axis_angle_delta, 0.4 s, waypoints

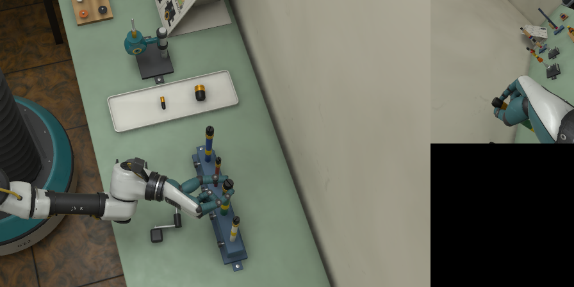R 498 -693 230, 100 -9 2, -9 -100 2, 8, tips 17 30 124, 15 61 125, 7 44 63, -10 43 56, -22 42 51. Base. Camera 155 -1171 1708, 23 36 -91, 88 -47 4

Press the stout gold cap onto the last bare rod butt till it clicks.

position: -0.1 0.0 -1.0; rotation: -0.03 0.99 0.10 0.1; gripper: 0.0; thumb: 0.3 3.1 -1.3; index: 0.6 -3.1 -1.5; middle: 0.0 0.0 0.0; ring: 0.0 0.0 0.0; little: 0.0 0.0 0.1
base: 0.0 0.0 0.0
